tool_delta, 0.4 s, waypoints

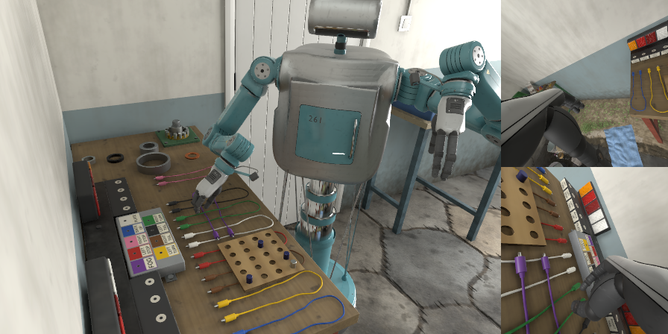R -131 666 931, -29 94 16, -63 -6 -77, 12, tips 15 28 124, 16 66 125, 6 43 74. L 413 363 704, 0 100 0, 30 0 95, 96, tips 15 12 123, 21 -106 124, 4 -106 125. Base. Camera 1578, 1 49 87, 100 -3 0

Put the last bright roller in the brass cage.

R644505453486501458499t500500500i500499500m500500500 L500500500 B500500500
